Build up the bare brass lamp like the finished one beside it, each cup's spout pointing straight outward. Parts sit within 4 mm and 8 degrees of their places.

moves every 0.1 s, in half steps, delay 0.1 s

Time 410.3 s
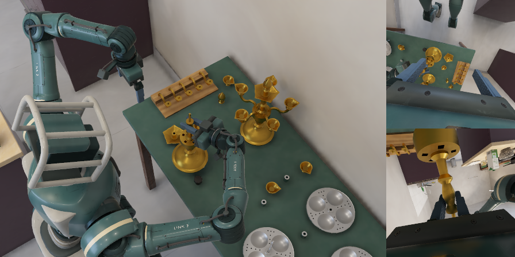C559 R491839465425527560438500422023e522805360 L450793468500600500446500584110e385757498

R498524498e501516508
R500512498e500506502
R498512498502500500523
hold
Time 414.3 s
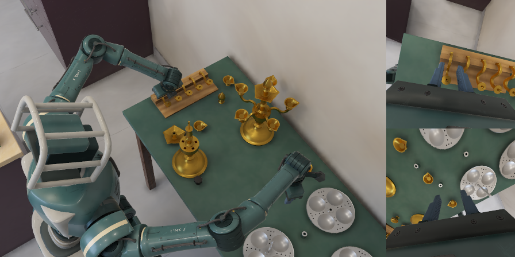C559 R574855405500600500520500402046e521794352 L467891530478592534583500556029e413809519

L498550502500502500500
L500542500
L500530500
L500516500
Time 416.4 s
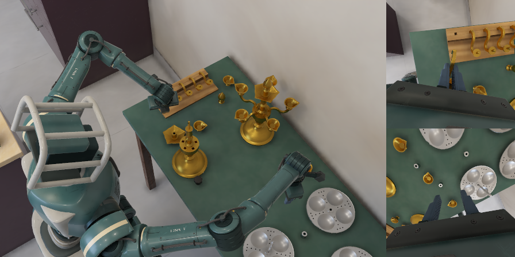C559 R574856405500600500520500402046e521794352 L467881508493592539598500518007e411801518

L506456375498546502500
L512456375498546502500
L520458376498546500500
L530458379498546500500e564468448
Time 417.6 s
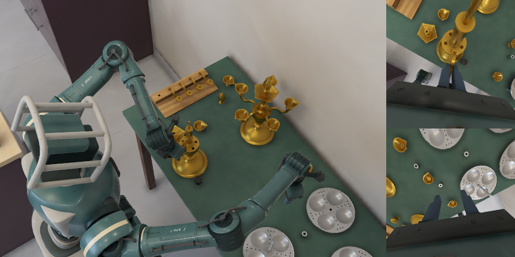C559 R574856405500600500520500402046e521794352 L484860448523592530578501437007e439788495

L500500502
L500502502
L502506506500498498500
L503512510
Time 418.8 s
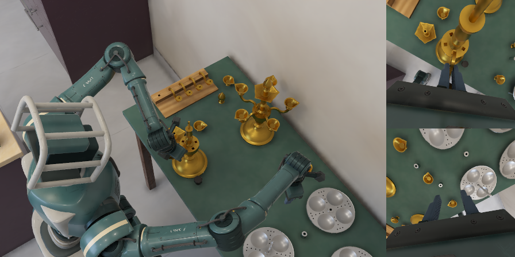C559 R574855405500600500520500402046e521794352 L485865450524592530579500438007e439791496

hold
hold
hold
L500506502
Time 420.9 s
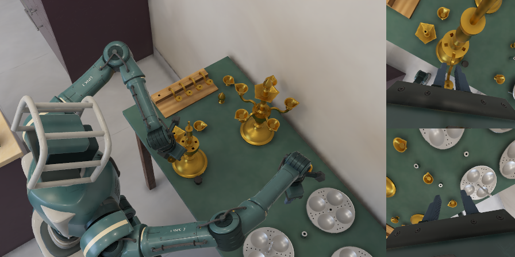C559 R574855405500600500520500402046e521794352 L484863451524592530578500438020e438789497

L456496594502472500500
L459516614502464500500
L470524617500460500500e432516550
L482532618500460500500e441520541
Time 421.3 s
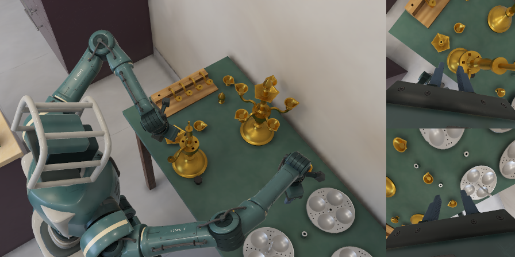C559 R574855405500600500520500402046e521794352 L477860468519592534588499453030e424789508

L492534617502460500500
L502538616502458502500
L510540616502458502500
L518538613502460500500
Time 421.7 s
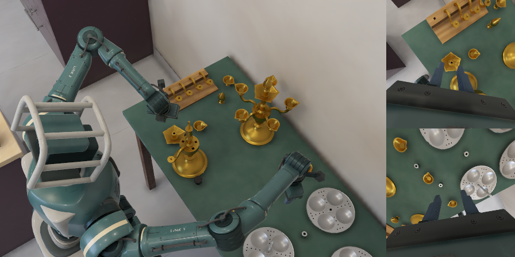C559 R574855405500600500520500402046e521794352 L474867493507592538598500481030e414794515

L523538610502460500500
L529538610502458500500e522526496
L533538606502458500500e531528491
R500500500 L535536601502458498500e543532486
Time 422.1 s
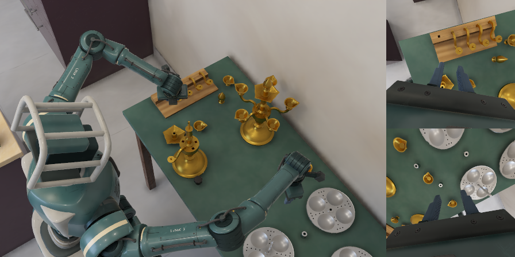C559 R574855405500600500520500402046e521794352 L479876518495592539599501512030e414801517

L536536595502460498500
L535536581502464500500
L529534562502468500500
L521534540502472500500
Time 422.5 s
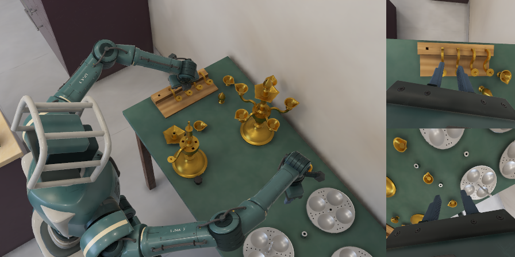C559 R574855405500600500520500402046e521794352 L485884538483592536591501541030e424809513

L514532523502478498500
L509520507
hold
L502500498500500500500
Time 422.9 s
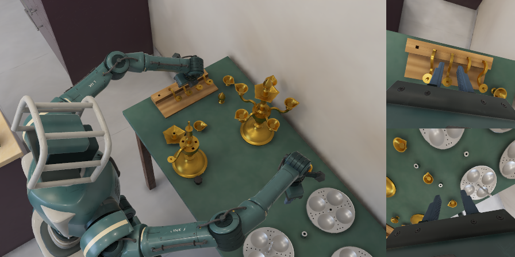C559 R574856405500600500520500402046e521794352 L488890545477591534583500556030e432816508

hold
hold
L502516500
L502534502500500500490
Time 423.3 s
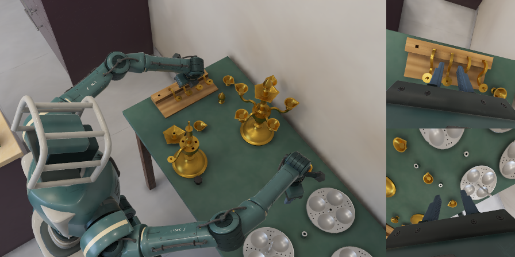C559 R574855405500600500520500402046e521794352 L488890545477591534583500556030e432817508

L502548502
L502548500
L502538498500502500500
L500526500
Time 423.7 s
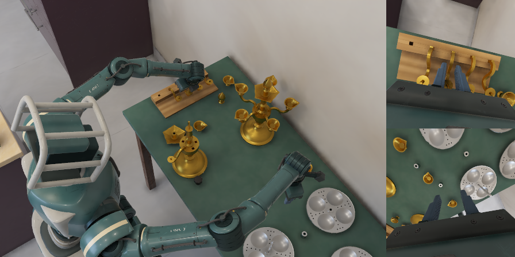C559 R574856405500600500520500402046e521794352 L488899545477591534583500556020e434822506

L500514500
hold
hold
L500500500500500500480
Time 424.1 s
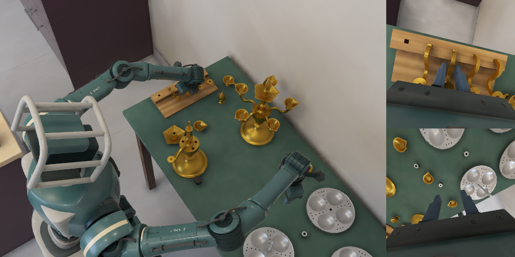C559 R574855405500600500520500402046e521794352 L488902545477591534583500555020e435825505

hold
hold
hold
hold
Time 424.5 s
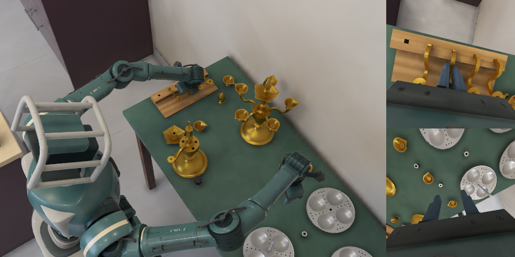C559 R574855405500600500520500402046e521794352 L488902545477591534583500555007e435825505

hold
L500480500
L502458500500502500500
L504442496500518500500e480448520
L503438486500540500500
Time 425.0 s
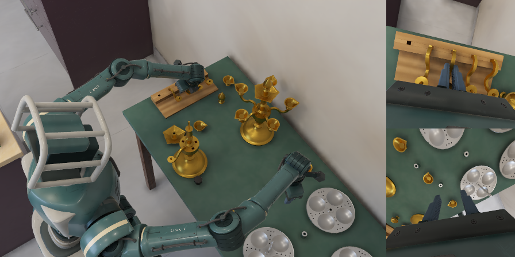C559 R574856405500600500520500402046e521794352 L489898545477591534584500555007e434822506

L501442468500562500500
L500448450498578500500
L498452432498588502500
L495456418498590502500e436452525
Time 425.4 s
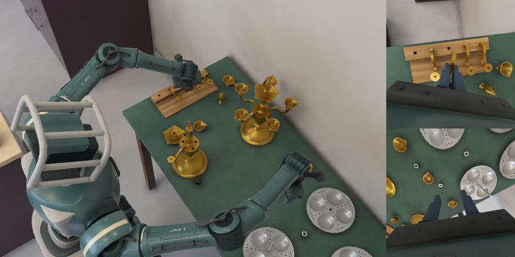C559 R574856405500600500520500402046e521794352 L489885537497591540600500507007e419807516

L492460406498590500500
L488460401498592500500
L485460395498592502500
L483462391498590502500e453478510
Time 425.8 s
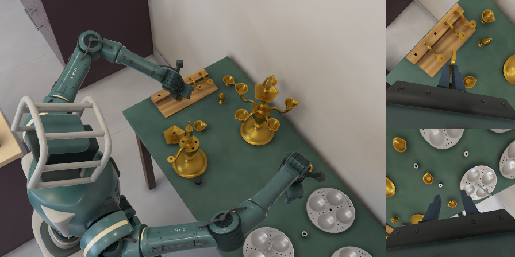C559 R574856405500600500520500402046e521794352 L488877519520592535586500450007e409801519

L481464387498590502500e460476505
L478464383498592502500
L478464385498590502500
L481464389498584502500
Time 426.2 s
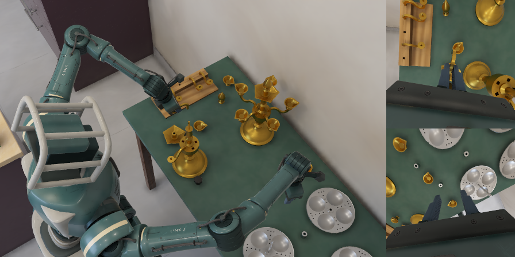C559 R574856405500600500520500402046e521794352 L483867492537592512528501404007e399796520

L484468399498576502500
L485474415500564500500e508488495
L489482437498548500500e508488495
L492488453498532500500e512494495
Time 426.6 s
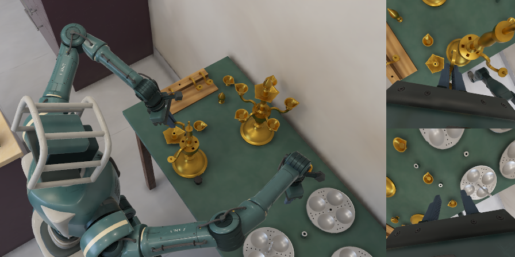C559 R574855405500600500520500402046e521794352 L480862474538592493480501402007e400795520

L498494474500516502500
L499498492500506500500
L500500500
hold
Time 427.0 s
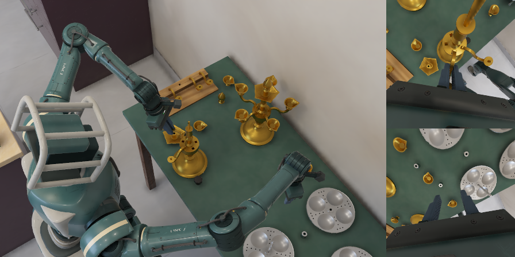C559 R574856405500600500520500402046e521794352 L479860468536592487465501406007e401794519

hold
L504506498500500502500
L506514496
L506518496498502502500
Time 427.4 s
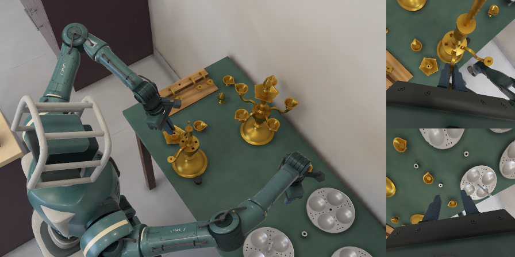C559 R574855405500600500520500402046e521794352 L479860468536592487465500406007e402794519

L504516498
L502514500
L502512500
L500510500
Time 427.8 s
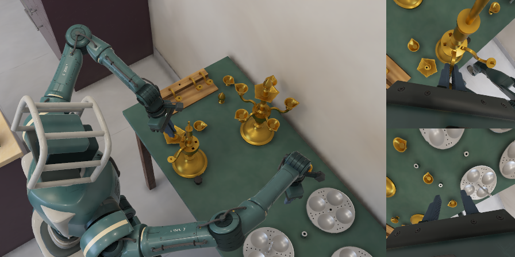C559 R574855405500600500520500402046e521794352 L480864467535593486464499407007e404796519

L500508500
L500508500
L500508500
hold
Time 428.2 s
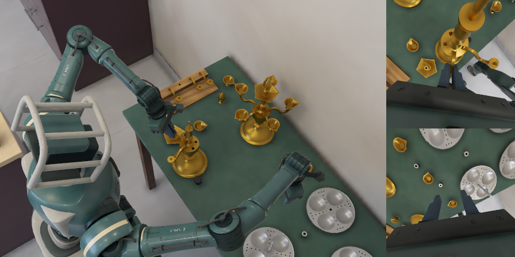C559 R574855405500600500520500402046e521794352 L480866467535593486464499407007e404796519

hold
hold
L500506500
L500514500
L500516500
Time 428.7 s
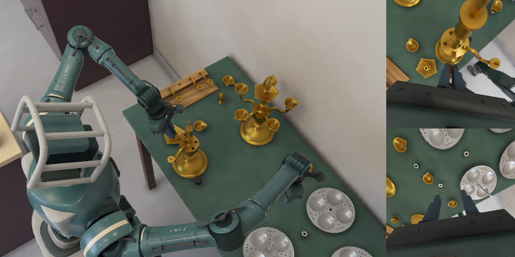C559 R574855405500600500520500402046e521794352 L480867467535593486464499407007e404797519

L500514500
L500510500
L500508500500500500513
hold
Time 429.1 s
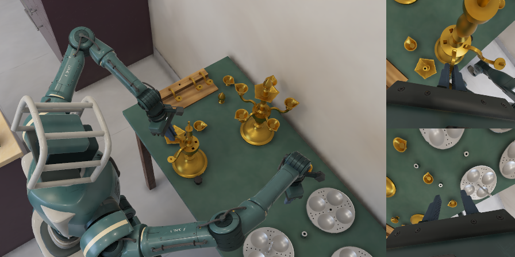C559 R574855405500600500520500402046e521794352 L480870467535593486464499407007e405799520

hold
hold
hold
hold
L500480500
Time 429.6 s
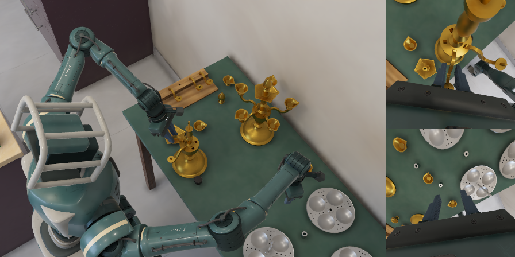C559 R574855405500600500520500402046e521794352 L480871467535593486465499407020e405799520

L500456500500498500500
L498436504502490504500e491462493
L497430512503478508500e493454489
L490446529503452518500e503454484
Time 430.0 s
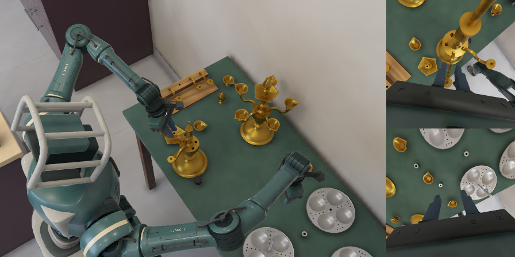C559 R574856405500600500520500402046e521794352 L480859468533594490472499404020e403792518

L482466544504428528500e512458481
L474478546501418532500e513464483
L471480543497418530500e507474487
L473482536494428525500e501482492
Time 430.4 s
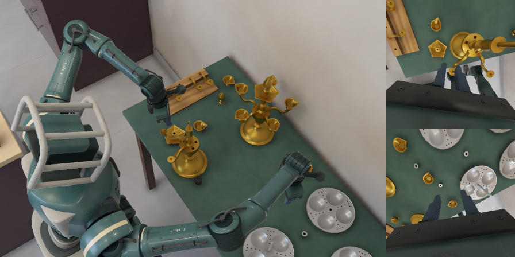C559 R574855405500600500520500402046e521794352 L475853476517599503521499402020e405786515

L476484530492440521500e496490496
L482490524493452517500
L489496517495464512500
L495500508497482506500
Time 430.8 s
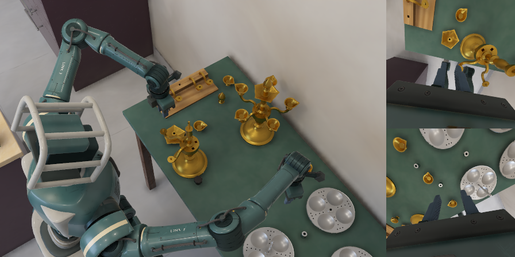C559 R574856405500600500520500402046e521794352 L471850482501600501559500419020e404783515

hold
L500500500500500500500
L500500500
hold
B509499501
B524499502
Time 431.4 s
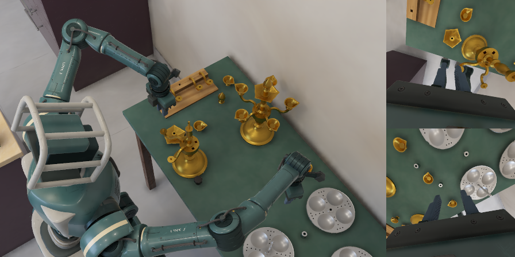C559 R574855405500600500520500402046e521794352 L470850483500600500563501423020e404784515

B540499504
B550498505
B553498505
B550498504
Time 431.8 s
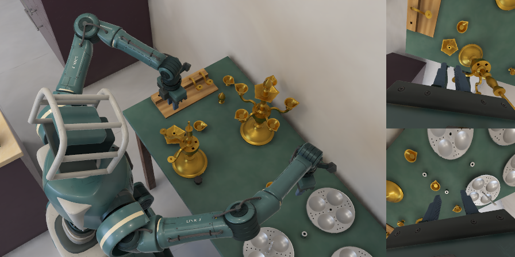C559 R587856414500600500521500402046e534794361 L482850491500600500564500423020e416784522

B540498503
B526499503
hold
hold
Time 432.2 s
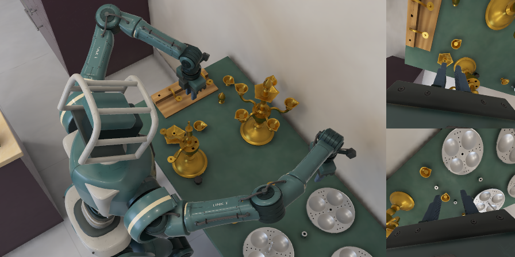C559 R602856425500600500522500402046e550794371 L497851501499600500565501424020e430784531

hold
hold
hold
hold
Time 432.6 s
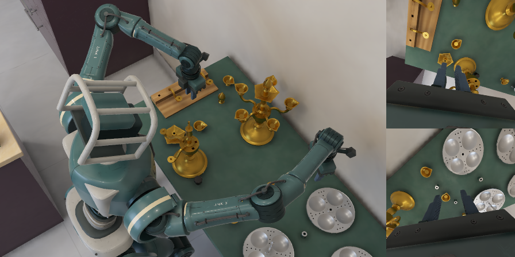C559 R601855425500600500522500402046e549794371 L496850501500600500565501424020e429784531

hold
L495512512502486498500
L490530529505470494510
L480550550511450491500
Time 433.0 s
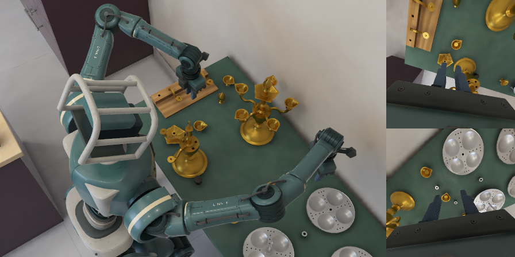C559 R602856425500600500522500402046e549794371 L496852503501600502570501429020e427785532

L473564566517434489500
L465576579521420490500
L459584586523412492500e476546520
L457588586526410496500e488562521
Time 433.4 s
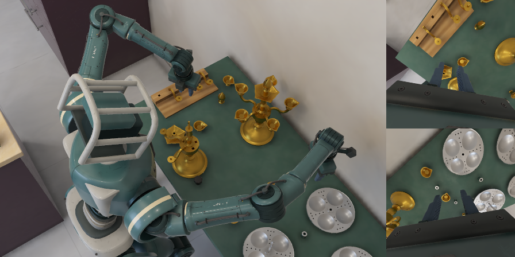C559 R602855425500600500522500402046e549794371 L490864515504599514594501465030e422789535

L457584584526410500500e503562516
L462572569524420502500e511556511
L468562553520432504500e522540504
L477550536516446505500
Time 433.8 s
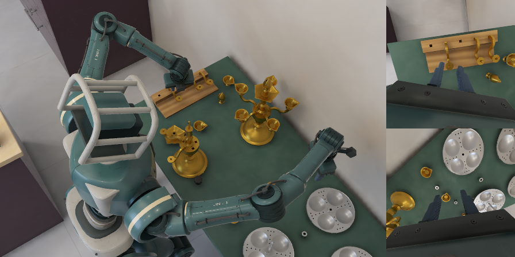C559 R602855425500600500522500402046e549794371 L481882532490595531596501528030e422801538

L488536521512460505500
L493520509506478503500
hold
hold
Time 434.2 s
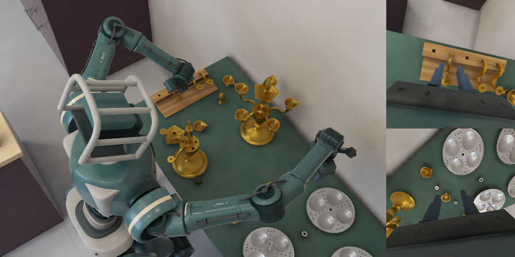C559 R602856425500600500522500402046e549794371 L478890538477591534583500556030e427806538

L502500498
L502504498
L502516498
L500532498500502498490
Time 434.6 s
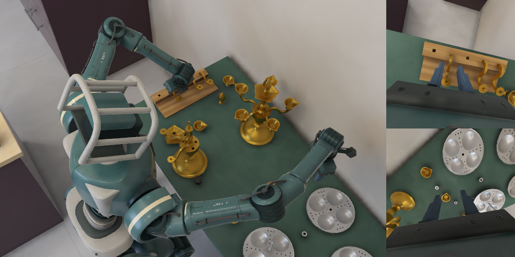C559 R602855425500600500522500402046e549794371 L478891537477591534583500556030e427806538

L500542498e504526502
L500546498e504536502
L502538498e500532502
L500528500e504520500
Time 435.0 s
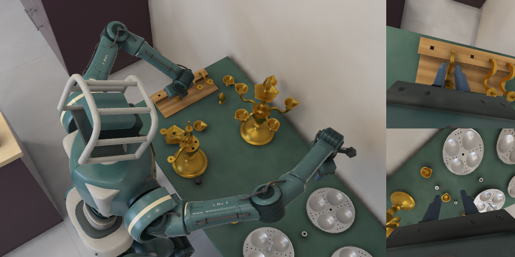C559 R602856425500600500522500402046e549794371 L478900537478591534583500555020e429811538

L500514500
hold
hold
L500500500500500498480
hold
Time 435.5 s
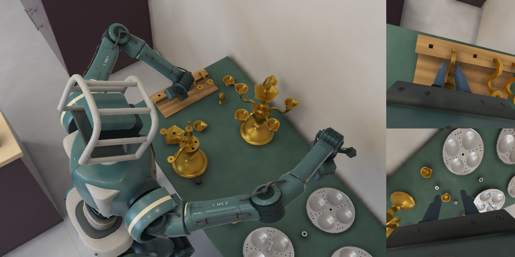C559 R602855425500600500522500402046e549795371 L478902537478591534583499555020e429814538

hold
hold
hold
hold
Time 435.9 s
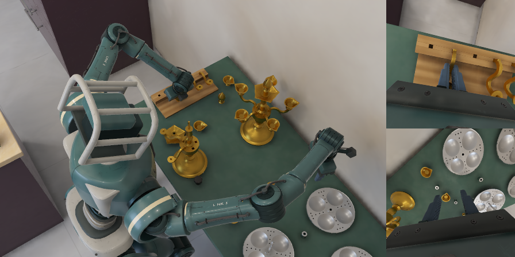C559 R602855425500600500522500402046e549795371 L478902537479591534583499555007e429814538

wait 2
L500480500
L502458498500498500500
L508444481500490500500
L517440460498478502500
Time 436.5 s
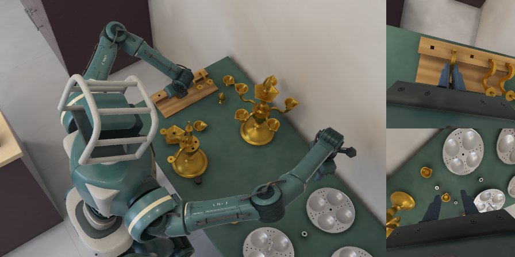C559 R602855425500600500522500402046e549795371 L478895536478592533582499558007e428811538

L533442433498464500500
L545448412498452500500e568484478
L552452401498448500500e582484469
L556454399498448500500e579488465
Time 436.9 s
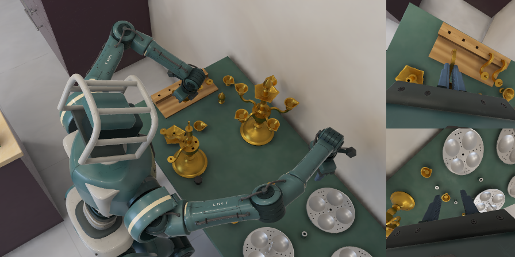C559 R602855425500600500522500402046e549794371 L486885521470592525563500577007e436808536

L556454399500450500500e573488462
L554452399498452500500e571490458
L554452399498450498500e565490456
L552452399500450498500e558488455
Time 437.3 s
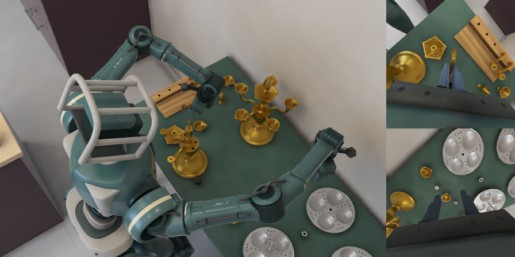C559 R602856425500600500522500402046e549794371 L499873497462592510526500596007e456805525

L548454400500450498500e552488455
L542456402498452500500e543486458
L533462413498456500500e535486463
L526470426500460498500e526486470
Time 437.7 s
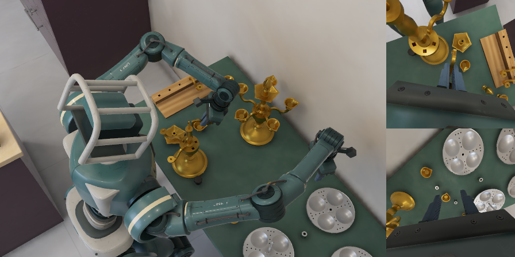C559 R602855425500600500522500402046e549794371 L508864476461592497492500600007e466802516

L517480438500468498500
L508488453498476500500
L504494474
L501498492500496500500
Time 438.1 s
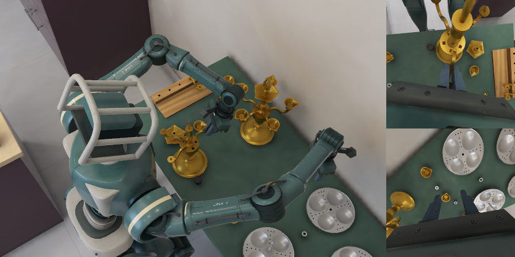C559 R602856425500600500522500402046e549794371 L511861467463592490474500597007e469801512

hold
hold
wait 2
L496506500
L494512501502500500500
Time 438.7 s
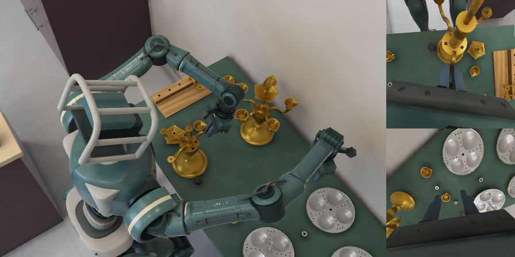C559 R602855425500600500522500402046e549794371 L511861466463592490474500596007e469801512

L494514501
L496512500
L498512500
L500510500
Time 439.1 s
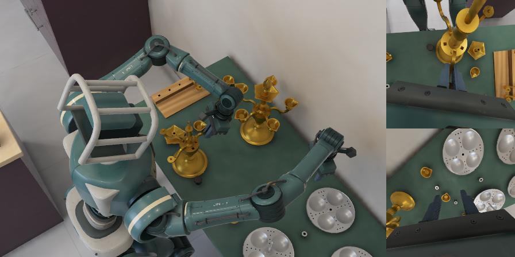C559 R602855425500600500522500402046e549794371 L510863466463592490473499596007e469802513

L500508500
L500508500
L500508500
L500508500
